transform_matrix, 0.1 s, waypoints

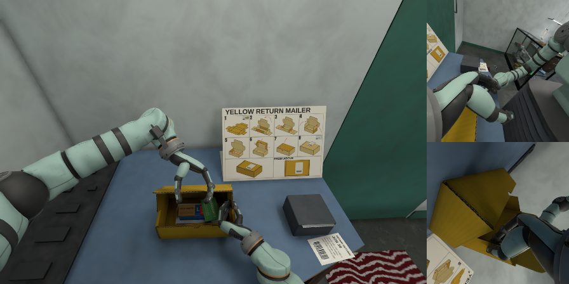R 471 -45 914, 100 0 3, -1 100 7, 0, tips 13 23 104, 17 33 102, 4 35 104. L 384 46 1068, -88 -3 -48, -18 95 27, 51, tips 13 -7 104, 17 -71 105, 4 -71 105. Base. Head 0 35. Camera 114 1 1449, 78 0 -63, 0 -100 0
right matrix: 0.032 -0.007 0.999 0.471 0.074 0.997 0.004 -0.045 -0.997 0.074 0.032 0.914; gripper: 0.000; thumb: 0.013 0.023 0.104; index: 0.017 0.033 0.102; middle: 0.004 0.035 0.104
left matrix: -0.443 -0.178 -0.879 0.384 -0.326 0.945 -0.028 0.046 0.835 0.274 -0.477 1.068; gripper: 0.051; thumb: 0.013 -0.007 0.104; index: 0.017 -0.071 0.105; middle: 0.004 -0.071 0.105
base: 0.000 0.000 0.000
head: 0.002 0.612

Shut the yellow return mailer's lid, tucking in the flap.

right matrix: 0.021 -0.003 1.000 0.471 0.072 0.997 0.002 -0.047 -0.997 0.072 0.021 0.914; thumb: 0.016 0.036 0.100; index: 0.015 0.025 0.097; middle: 0.004 0.030 0.101
left matrix: -0.452 -0.178 -0.874 0.389 -0.321 0.947 -0.027 0.046 0.833 0.268 -0.485 1.058; gripper: 0.052
base: 0.000 0.000 0.001
head: -0.003 0.614
